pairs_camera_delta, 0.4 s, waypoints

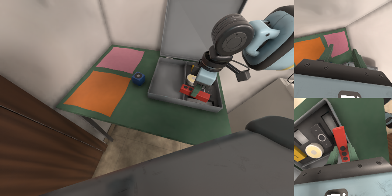R 196 -30 415, -1 57 82, -50 71 -50, 29. L -245 -368 286, -7 -5 100, 67 -75 1, 59. Base. Camera 416, 0 -58 -81

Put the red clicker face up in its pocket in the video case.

R: position x=+48 y=+14 z=+17 rotation rx=+0.1 ry=-7.8 rz=-11.5 grip=-6 | L: position x=+0 y=+0 z=+0 | base forward=+0 left=+0 turn_left=+0.0
